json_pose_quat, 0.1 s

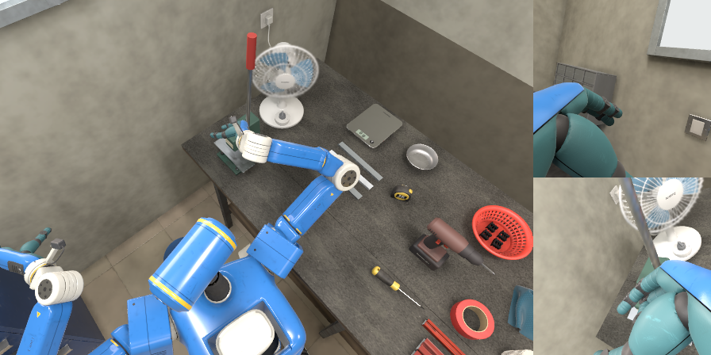R 444 -253 1327, 71 56 -43, 41 -82 -39, 33, tips 15 12 124, 15 76 125, 6 44 74. L 414 352 1364, 89 -13 -44, -30 -89 -34, 96, tips 15 12 123, 21 -106 124, 4 -106 125. Base. Camera -177 -12 2161, 41 -28 -87, -56 -83 0
{"right": {"position": [0.444, -0.253, 1.327], "rotation": [0.284, -0.841, -0.093, -0.452], "gripper": 0.033, "thumb": [0.015, 0.012, 0.124], "index": [0.015, 0.076, 0.125], "middle": [0.006, 0.044, 0.074]}, "left": {"position": [0.414, 0.352, 1.364], "rotation": [0.065, -0.819, 0.225, -0.524], "gripper": 0.096, "thumb": [0.015, 0.012, 0.123], "index": [0.021, -0.106, 0.124], "middle": [0.004, -0.106, 0.125]}, "base": [0.000, 0.000, 0.000]}

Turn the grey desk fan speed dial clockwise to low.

{"right": {"position": [0.436, -0.275, 1.312], "rotation": [0.323, -0.838, -0.026, -0.440], "gripper": 0.015, "thumb": [0.016, 0.029, 0.122], "index": [0.016, 0.063, 0.123], "middle": [0.006, 0.044, 0.072]}, "left": {"position": [0.413, 0.352, 1.364]}}
